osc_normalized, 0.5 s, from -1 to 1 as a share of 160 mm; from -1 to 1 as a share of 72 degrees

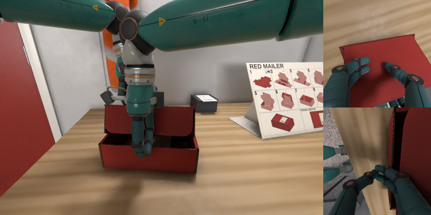R 447 85 95, -10 0 -99, 99 5 -10, 0, tips 0 -5 145, 12 3 146, -12 3 146. L 588 123 149, 2 -21 -98, -17 -96 20, 34, tips 0 27 146, 12 -25 147, -12 -25 146. Base. Camera 199 11 291, 93 11 -35, 12 -99 0

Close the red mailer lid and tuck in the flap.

[0.000, 0.000, 0.000, 0.000, 0.000, 0.000, 1.00, 0.000, 0.000, 0.000, 0.000, -0.006, -0.001, 0.000, 0.000, 0.000, 0.000, -0.002, 0.003, 0.000, 0.000, 0.000, 0.45, 0.000, 0.000, 0.000, 0.000, 0.000, 0.000, 0.000, 0.000, 0.000, 0.000, 0.000, 0.000]
